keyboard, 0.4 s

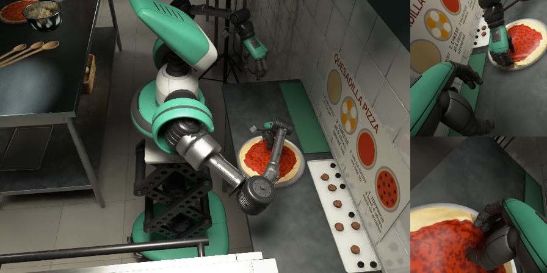R 249 1137 1017, 0 100 -2, -7 2 100, 36, tips 15 21 124, 22 72 125, 4 72 125, -13 73 122, -28 75 109. L 190 927 1227, 1 100 1, -66 0 76, 62, tips 15 -8 124, 24 -85 125, 6 -86 125, -9 -40 66, -21 -39 59. Base. Camera 1162, 0 73 68, 100 1 0

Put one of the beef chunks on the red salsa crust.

R> d1 r32 s10 x1 L> x1
